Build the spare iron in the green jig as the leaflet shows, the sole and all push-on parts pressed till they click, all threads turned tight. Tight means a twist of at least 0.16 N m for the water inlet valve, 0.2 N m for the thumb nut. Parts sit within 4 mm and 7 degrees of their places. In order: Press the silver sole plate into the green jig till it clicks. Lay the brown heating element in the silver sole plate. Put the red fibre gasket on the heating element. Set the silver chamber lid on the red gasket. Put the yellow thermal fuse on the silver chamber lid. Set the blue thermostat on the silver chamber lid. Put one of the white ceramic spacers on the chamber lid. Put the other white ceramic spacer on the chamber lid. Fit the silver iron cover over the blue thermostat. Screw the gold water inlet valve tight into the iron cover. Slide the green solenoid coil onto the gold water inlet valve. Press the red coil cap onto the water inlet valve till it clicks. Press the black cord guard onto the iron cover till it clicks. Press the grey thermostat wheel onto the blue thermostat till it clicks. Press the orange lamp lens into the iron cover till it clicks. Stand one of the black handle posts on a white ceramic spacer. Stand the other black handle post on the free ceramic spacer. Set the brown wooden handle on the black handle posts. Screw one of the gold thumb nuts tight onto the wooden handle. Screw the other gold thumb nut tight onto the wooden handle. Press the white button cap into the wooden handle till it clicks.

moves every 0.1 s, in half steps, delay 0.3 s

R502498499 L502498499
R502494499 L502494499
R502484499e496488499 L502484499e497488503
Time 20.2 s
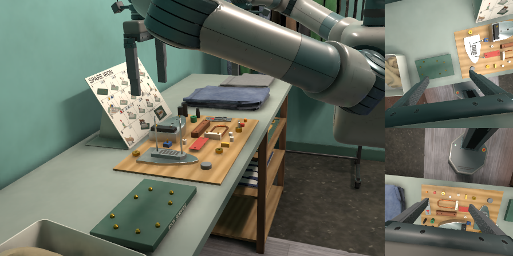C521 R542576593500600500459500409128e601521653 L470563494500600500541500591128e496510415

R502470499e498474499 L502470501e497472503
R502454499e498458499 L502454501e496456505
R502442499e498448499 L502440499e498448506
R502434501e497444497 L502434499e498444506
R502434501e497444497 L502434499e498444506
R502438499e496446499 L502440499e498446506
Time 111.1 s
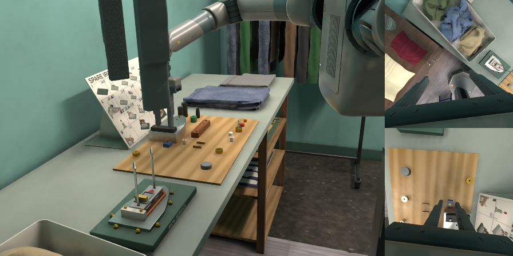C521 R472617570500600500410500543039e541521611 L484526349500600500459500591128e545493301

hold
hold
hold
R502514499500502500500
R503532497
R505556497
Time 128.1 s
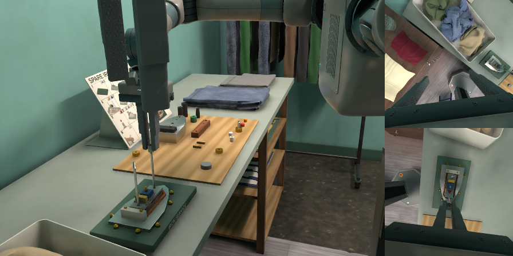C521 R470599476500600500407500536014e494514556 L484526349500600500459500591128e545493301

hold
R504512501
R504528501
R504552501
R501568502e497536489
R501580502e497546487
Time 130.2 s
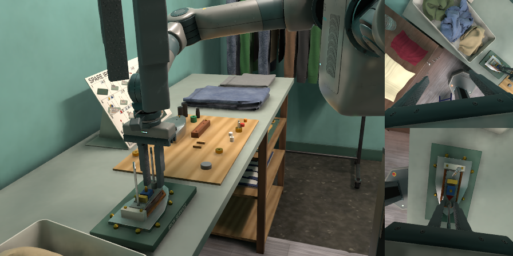C521 R469625476500600500407500536028e494530553 L484526349500600500459500591128e545493301

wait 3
R502480501
R502460501
R502428501
R501404502
R501380502
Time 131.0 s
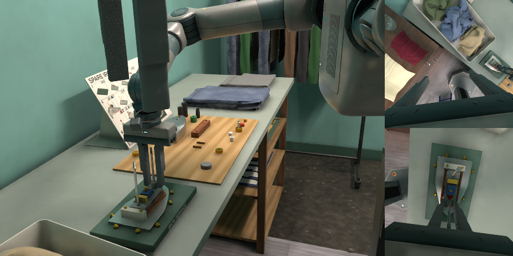C521 R470624476500600500407500536028e494529553 L484526349500600500459500591128e545493301

R504370501500500500504e500418508 Le496502501
R507380506
R509402513
R519436528
R529466545
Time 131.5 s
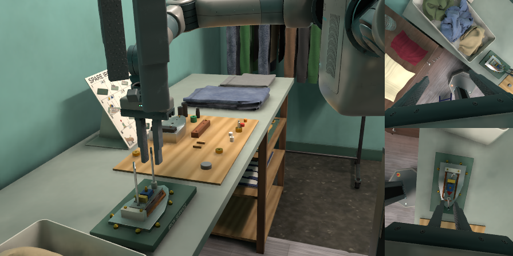C521 R470602476500600500407500536032e494514556 L484526349500600500459500591128e545493301

R545494572
R557514596
R570530616
R579542627e570520616
R584548635e581522620
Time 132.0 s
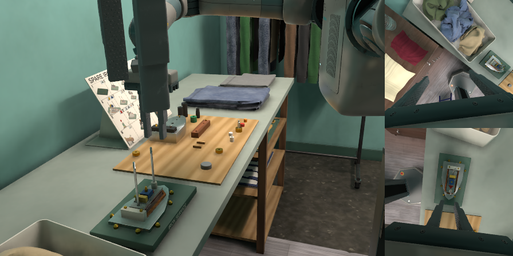C521 R475593484500600500407500536032e499510567 L484526349500600500459500591128e545493301

R585550637
R585550637
R585552637
R585552637e624526608
R585552637e632520600
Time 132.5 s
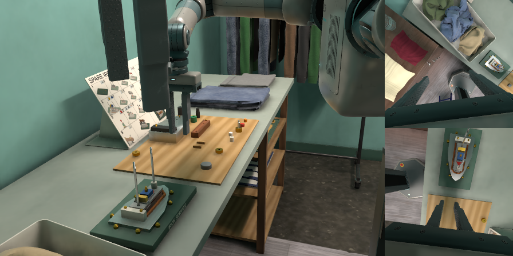C521 R490602511500600500407500536032e517515592 L484526349500600500459500591128e545493301

R585552637
R585552637
R586552635
R586552635
R582550632
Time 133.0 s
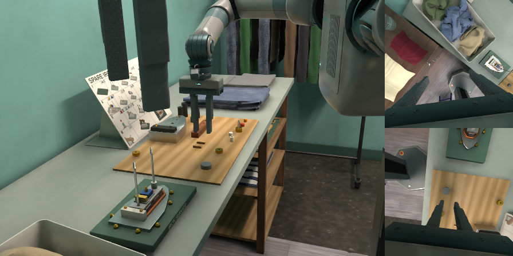C521 R508613539500600500407500536032e546520614 L484526349500600500459500591128e545493301

R577548627
R567542612
R558534592
R542524567
R528514543
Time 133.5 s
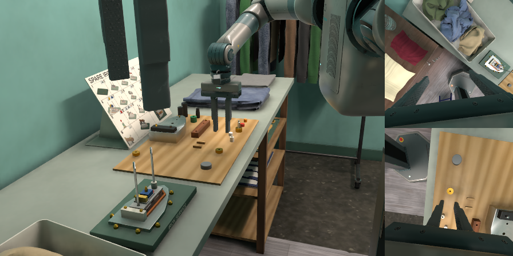C521 R525623566500600500407500536032e580522624 L484526349500600500459500591128e545493301

R515508523
R508502510
hold
hold
hold
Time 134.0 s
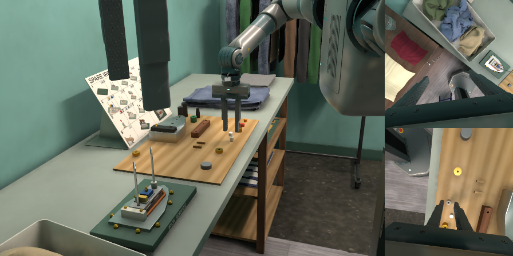C521 R532628578500600500407500536032e591522625 L484526349500600500459500591128e545493301

hold
hold
R501500498
R501500496
hold
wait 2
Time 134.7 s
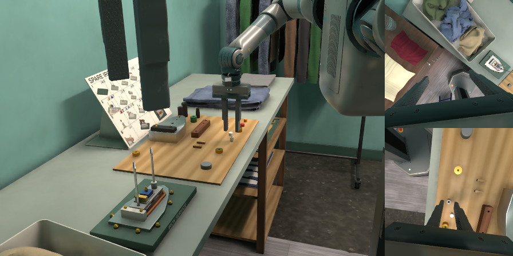C521 R532628578500600500407500536032e591522625 L484526349500600500459500591128e545493301

R502510501
R500524500
R502536501
R502540499e471504498
R502536499
R500526500
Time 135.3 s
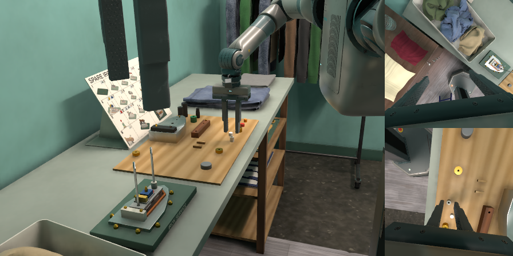C521 R532630578500600500407500537032e589523625 L484526349500600500459500591128e545493301

R502514501
hold
R502500501
R502500501499500502477
hold
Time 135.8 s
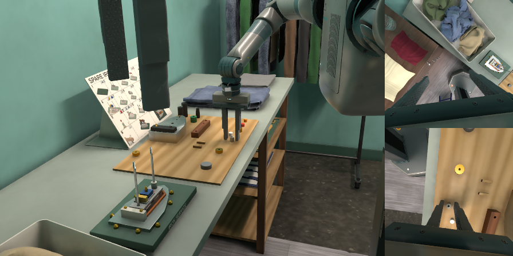C521 R532637577500600500407500536032e585524625 L484526349500600500459500591128e545493301

hold
R502498499
hold
hold
hold
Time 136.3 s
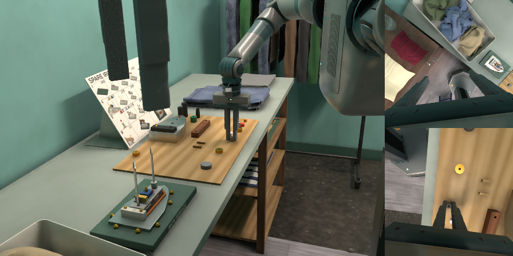C521 R532637578500600500407500536015e586524625 L484526349500600500459500591128e545493301

R500484500
R501470498
R496450493
R493438481
R480438459
R466444435
R449450405501500498500
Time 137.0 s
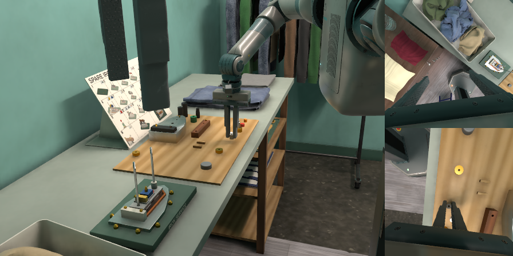C521 R531632577499600500407499536015e588522625 L484526349500600500459500591128e545493301

R434452383e352498472
R426450368e331494458
R424448361e323486443
R424446359e328484432
R425444357e331480419
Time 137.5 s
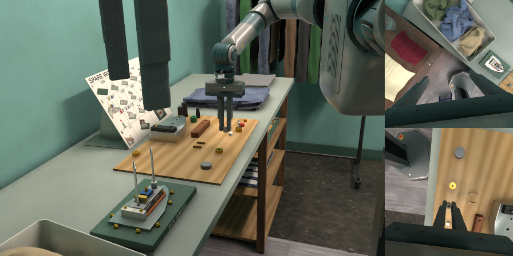C521 R522620560500600500407500537015e566522622 L484526349500600500459500591128e545493301

R424446359e339478406
R422446359e348476396
R424446359e360478389
R422446359e372474382 Le500496500
R425446357e384472379
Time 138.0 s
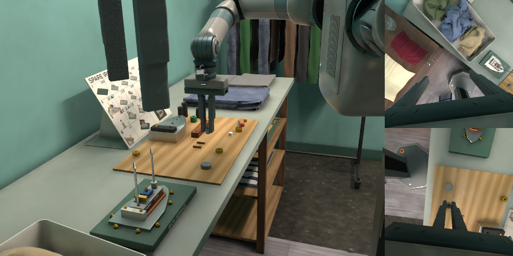C521 R505610531500600501407500537015e531518605 L484526349500600500459500591128e545493301

R424448359e394472372
R424446359e407470371
R422448359
R422454359
R423464357
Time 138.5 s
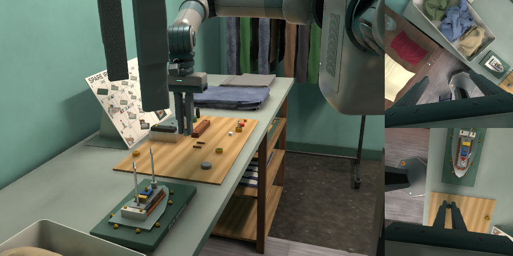C521 R490600505501600501407500537015e511513585 L484526349500600500459500591128e545492301

R424478359
R425488364
R435494381
R446496400
R461498429
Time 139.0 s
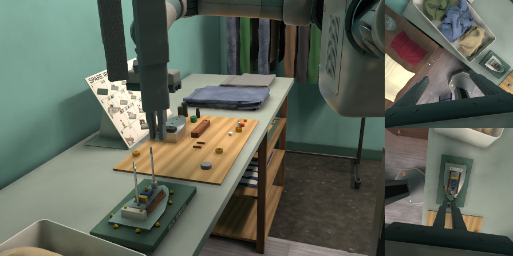C521 R473591475501600501407501537015e495509556 L484526349500600500459500591128e545493301

R475500456
R487500478
hold
R501498498498500501490
hold
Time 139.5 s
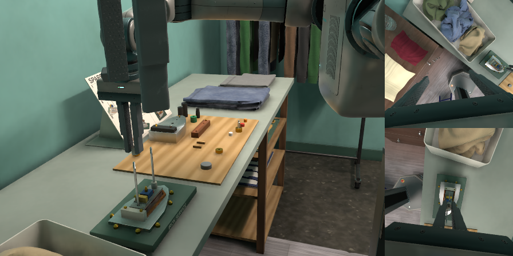C521 R462591455501600501407500537015e489511535 L484526349500600500459500591128e545493301

hold
R503498503500500500500
hold
hold
hold
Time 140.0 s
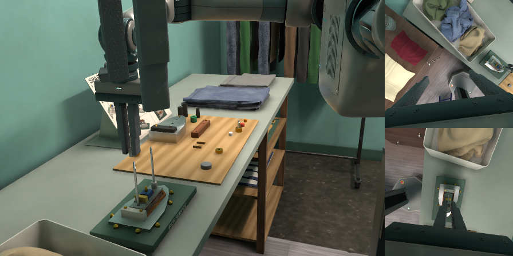C521 R461591454500600500407500537014e489511534 L484526349500600500459500591128e545493301

hold
R503498505
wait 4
R502514501
R502528501e498510491
R504540501e497522489
R503542503e497522489
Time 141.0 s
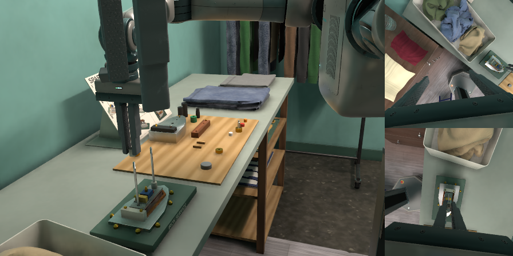C521 R461591454500600500407500537014e489511534 L484526349500600500459500591128e545493301

R503536503e498528493
R501530502e498524493
R501516502
R501506502
hold
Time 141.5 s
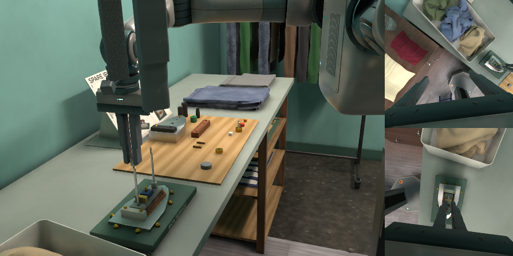C521 R461599454500600500407500537014e489515534 L484526349500600500459500591128e545492301

hold
hold
R502512501
R502528501
R502552501
R501568502
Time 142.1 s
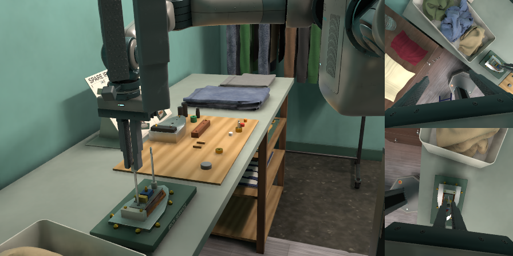C521 R461600454500600500407500537014e489516534 L484526349500600500459500591128e545493301

R501580502
R501582502
R504576501
R504562501
R502546501
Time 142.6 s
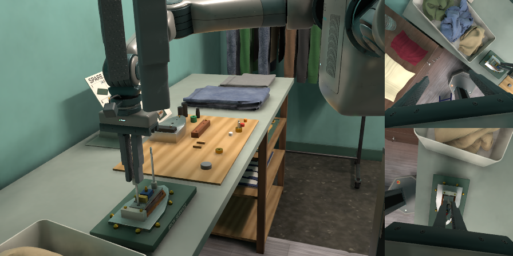C521 R461613454500600500407500537014e489525532 L484526349500600500459500591128e545493301

R501532502
R501516502
hold
hold
R504502501500500500514
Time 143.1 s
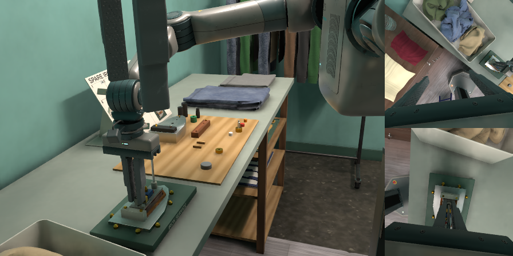C521 R461624454500600500407500537014e489531531 L484526349500600500459500591128e545493301

hold
hold
hold
hold
hold
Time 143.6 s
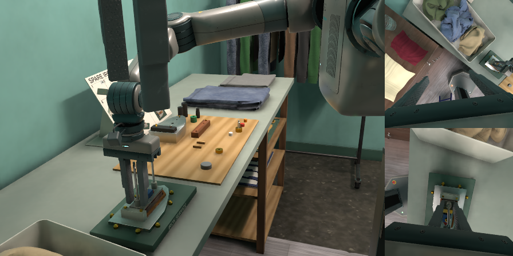C521 R461625454500600500407500537028e489532531 L484526349500600500459500591128e545493301

R501478502
R501456502
R501422502
R502398501
R502374501
R503366503500500500540e498416506 Le498498501
R504380509500500500540
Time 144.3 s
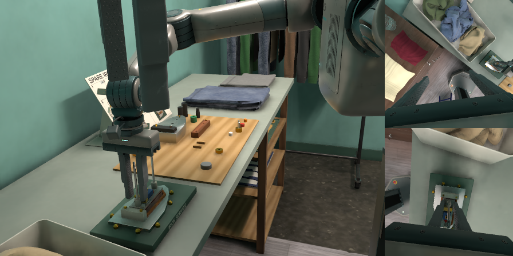C521 R461617454500600500407500537028e489526532 L484526349500600500459500591128e545493301

R505402520500500500540
R507438543501500498540
R506464570501500498540
R507488603501500498520
R512500632
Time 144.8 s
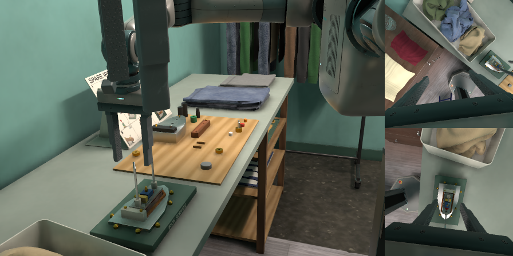C521 R461594456499600500407500537099e489511537 L484526349500600500459500591128e545492301

R514506655
R515508668
R515512672e564502640
R517516673
R516524670
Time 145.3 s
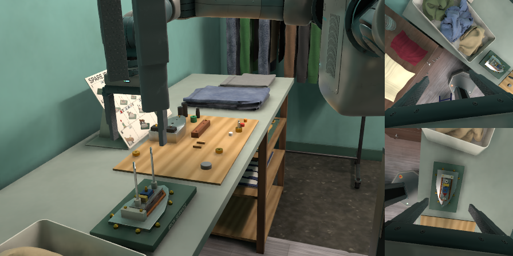C521 R463592480500600500407500536128e496510561 L484526349500600500459500591128e545492301

R516530670
R514534670502498501500
R516536670e587518600
R516538670e591512593
R516538670
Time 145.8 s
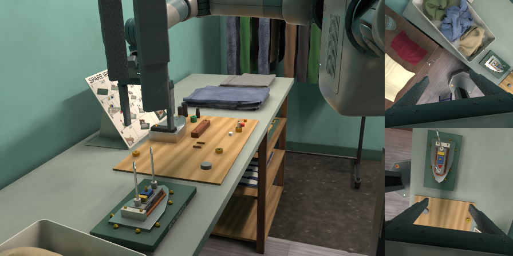C521 R466596515500600500407500536128e513513588 L484526349500600500459500591128e546493301

R514538670
R514536670
R513536672
R516538670e580514551
R515536666e571510542
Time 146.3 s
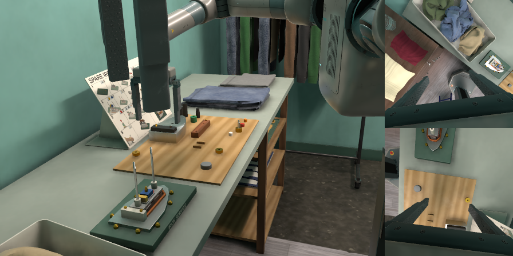C521 R469605550500600500407500535128e533516606 L484526349500600500459500591128e545493301

R515534659
R514530640
R510524617
R508518585
R506512555
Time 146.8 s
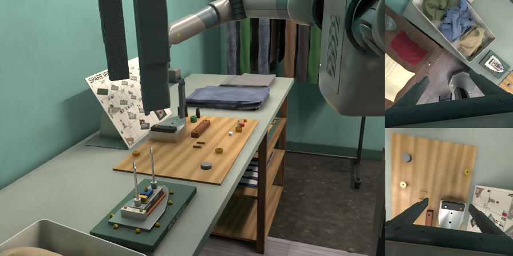C521 R472612584500600500407500536128e548519615 L484526349500600500459500591128e545493301

R504504530
hold
hold
hold
hold
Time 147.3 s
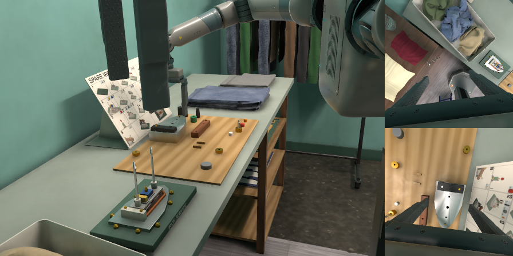C521 R473616599500600500407500536128e552521616 L484526349500600500459500591128e545493301

hold
R501498498
R501498496
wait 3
R502512499
R504528499
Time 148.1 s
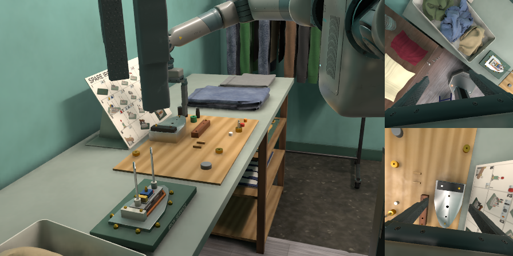C521 R473616599500600500407500536128e552521616 L484526349500600500459500591128e545493301

R504552499
R504566501
R502568501e478524488
R502560501
R502546499
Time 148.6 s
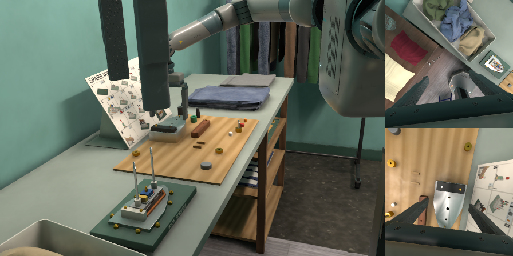C521 R473623599500600500407500536128e550524616 L484526349500600500459500591128e545493301

R502532501
R502516501
hold
hold
R502498499499500502475
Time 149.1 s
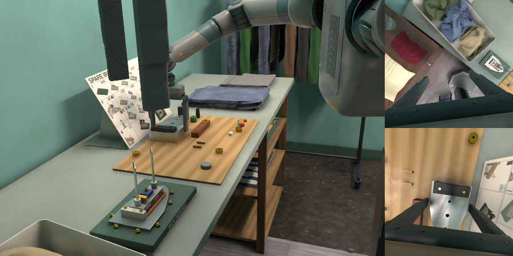C521 R473632599500600500407500536128e548527614 L484526349500600500459500591128e545493301

hold
hold
hold
hold
hold
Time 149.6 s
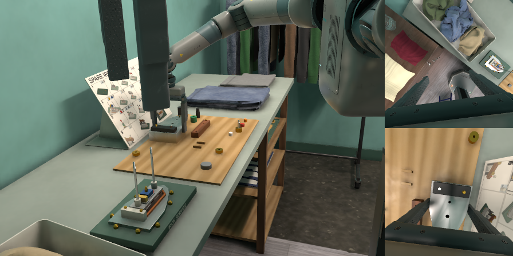C521 R473633599500600500407500536114e548527614 L484526349500600500459500591128e545493301

R502484501
R500468500
R500442500
R502426494
R501420482
R500424463
R497434433
R495442403e467478485
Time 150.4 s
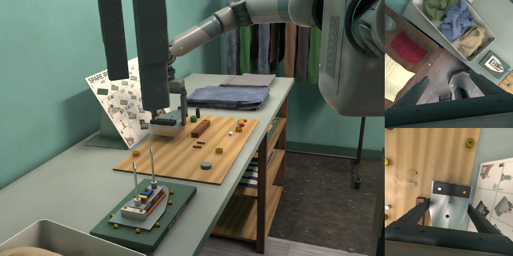C521 R473623598499600500407499536114e551523616 L484526349500600500459500591128e545493301

R492444376e451478476
R493444357e440478469
R494442347e433476465
R493440345498500499500e425474455
R493440345
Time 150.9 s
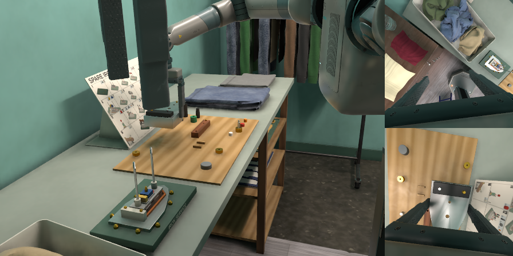C521 R471611578499600501407499536114e545518613 L484526349500600500459500591128e545492301

R493442345
R493442345
R493440343
R493440345e409468415
R493442345e409468407
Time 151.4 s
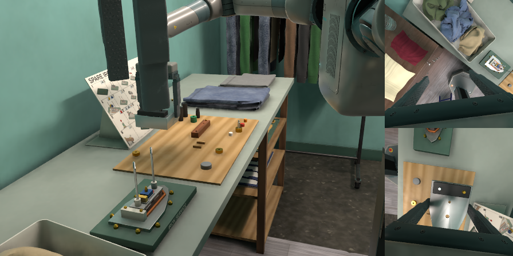C521 R469599546500600500407500536114e529513603 L484526349500600500459500591128e545493301

R493452343e411468399
R494464341
R492478338
R491486336
R493494336498502499500
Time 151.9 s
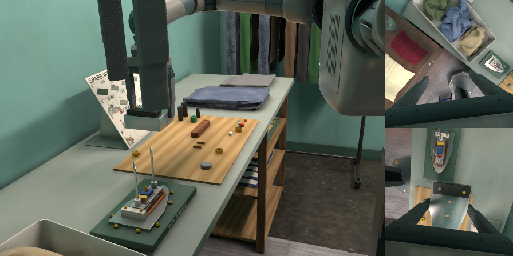C521 R467589513500600500407500536114e511507584 L484526349500600500459500591128e545493301

R493496336
R493496343e442502362
R494496353e452502365
R494502376e465502385
R498510402e474512404
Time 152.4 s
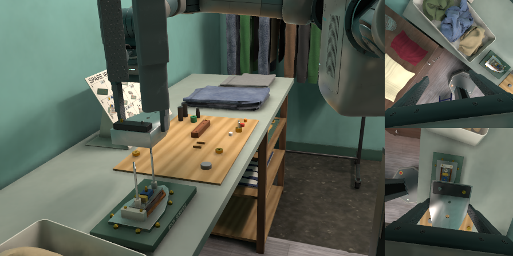C521 R464587479501600500407501537114e495507557 L484526349500600500459500591128e545493301

R499528435
R500542461
R500546484
R502536494
R502522499
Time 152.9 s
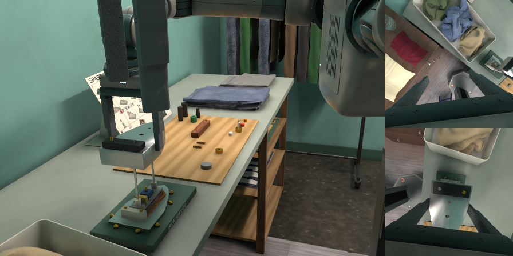C521 R463590459501600500407500537114e490508540 L484526349500600500459500591128e545493301

hold
hold
hold
R503496503
hold
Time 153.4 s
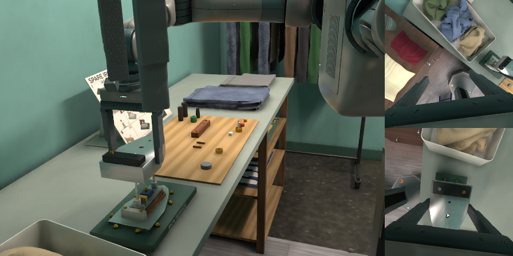C521 R463597458500600500407500537114e489513537 L484526349500600500459500591128e545493301

hold
hold
R503496505
hold
hold
R503496503
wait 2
R504512501
R504526501502500501500
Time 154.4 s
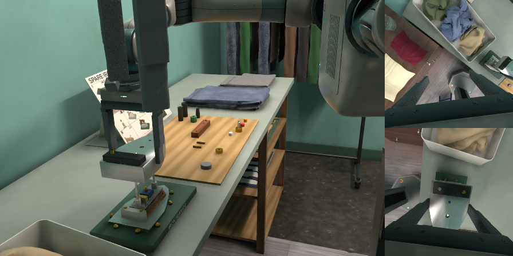C521 R463597458500600500407500537114e489513538 L484526349500600500459500591128e545493301

R503540503
R501540502
R501536502
R502526501
R504514501
hold
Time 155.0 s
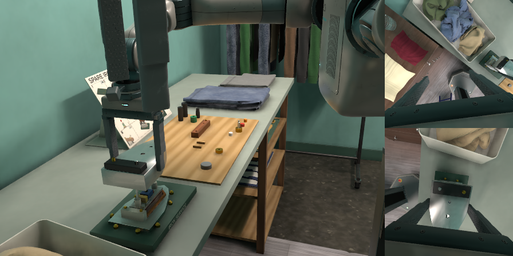C521 R463603458500600501407500537114e489517537 L484526349500600500459500591128e545493301

hold
hold
R501514502
R501532502
R503558503
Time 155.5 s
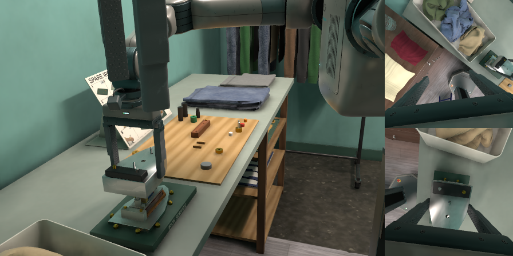C521 R463606458500600501407500537114e489519537 L484526349500600500459500591128e545493301

R502572501
R504578501
R501572502499500502500
R504554501
R504536501
